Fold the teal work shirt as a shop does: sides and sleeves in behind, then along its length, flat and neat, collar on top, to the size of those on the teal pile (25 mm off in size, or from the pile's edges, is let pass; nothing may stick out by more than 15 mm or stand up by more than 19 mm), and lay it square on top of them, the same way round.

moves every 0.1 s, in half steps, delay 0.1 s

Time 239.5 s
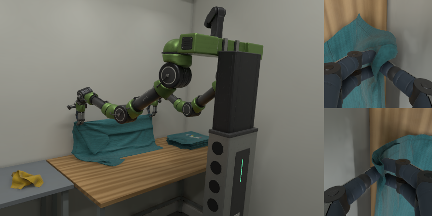C509 R481600784482597515574523437000t500496646i512512646m488512646e555569696 L369600681487597519444477579000t500507645i512490647m488490646e456565607

R496534505502500501500 L496534505
R504538495501500498500 L504536495500500500500
R516538485499500497500 L516536485498500499500
R525536474497500497500 L525536474497500497500
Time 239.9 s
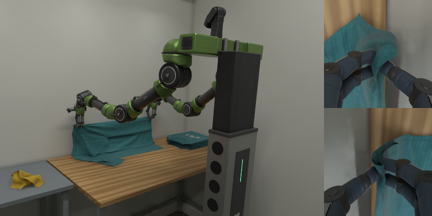C509 R481606784483597515574523437000t500496646i512512646m488512646e556569696 L368605681487597519444477579000t500507645i512490647m488490646e456566606

R532534468497500497500 L530534468
R533532467497500497500 L532534464497500497500
R533532467497500497500 L531532466496500498500
R532532468497500497500 L530532468496500498500
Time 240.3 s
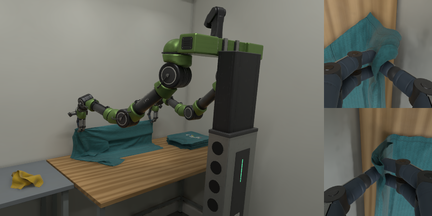C509 R486612778485598513574520436000t500496646i512512646m488512646e559575692 L373611675489598517443479580000t500507645i512490647m488490646e460572603

R532532468497500497500 L530532468496500498500
R532532468497500497500 L530530468496500498500
R530530468 L530530468496500498500
R530530468497500497500 L532530468496500498500
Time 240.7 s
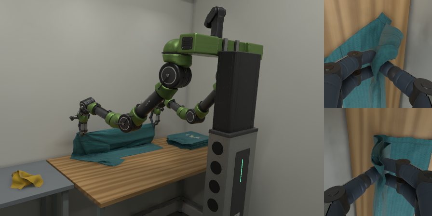C509 R490616774486598512575519436000t500496646i512512646m488512646e562580688 L377616671489598515443481580000t500507645i512490647m488490646e464577600

R530530468 L532530468497500497500
R532528468497500497500 L533530467497500497500
R532530468 L531530466497500497500
R532530468497500497500 L531528466496500498500
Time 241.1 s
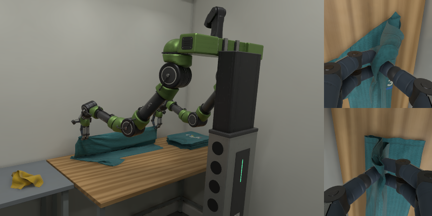C509 R494621769488599511575516436000t500496646i512512646m488512646e565584683 L382621666491599514443483580000t500507645i512490647m488490646e468582597

R532530468 L531530466496500498500
R533530467497500497500 L531528466496500498500
R530528468 L531530466
R530530468497500497500 L530530468496500498500
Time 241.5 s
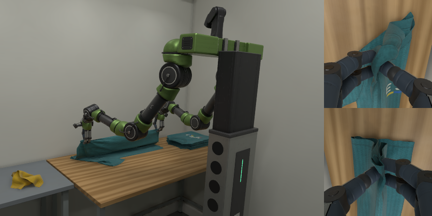C509 R499626764489599510575514436000t500496646i512512646m488512646e569588679 L386626661492599512443485581000t500507645i512490647m488490646e473586593

R530530468497500497500 L530530468496500498500
R532532468 L532530468497500497500
R532530468497500497500 L530530468497500497500
R532532468 L530532468
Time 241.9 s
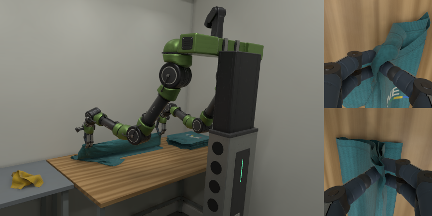C509 R503631759491599508575512435000t500496646i512512646m488512646e572592675 L391631657493599510442488581000t500507645i512490647m488490646e477590590

R530530468497500497500 L530530468496500498500
R529530469 L532530468496500498500
R529530469497500497500 L532530468496500498500
R529530469 L530530468496500498500
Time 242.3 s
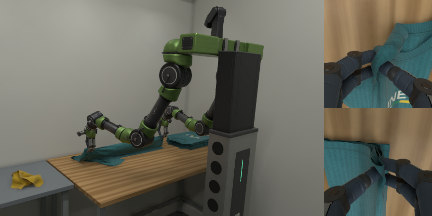C509 R507636755492599507576510435000t500496646i512512646m488512646e576595670 L395636652494599509442489581000t500507645i512490647m488490646e481593586

R532532468497500497500 L531530466
R532530468 L531530466496502498500
R533528467497500497500 L531530466497502497500
R531528466 L531528466
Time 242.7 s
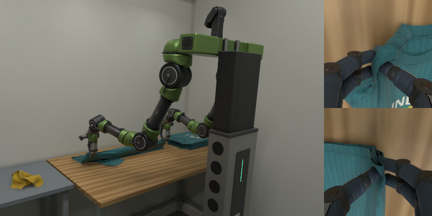C509 R512641750494600506576508435000t500496646i512512646m488512646e579597666 L400641647495600507443492582000t500507645i512490647m488490646e486596583

R531528466497500497500 L531526466497500497500
R532526468497500497500 L534526465496500498500
R533526467 L534526465496500498500
R533524467497500497500 L534524465496500498500
